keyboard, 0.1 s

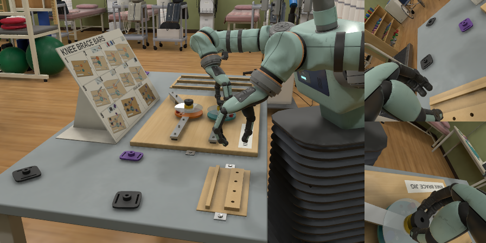R 121 363 1066, 0 100 1, 41 1 -91, 23, tips 12 23 104, 20 58 105, 5 58 104. L 106 308 671, 0 100 0, 98 0 20, 31, tips 13 -18 104, 20 -61 105, 5 -62 105. Base. Camera 432, 0 37 93, 100 1 0

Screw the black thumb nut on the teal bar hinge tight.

R> s1 e10 x15 L> x1
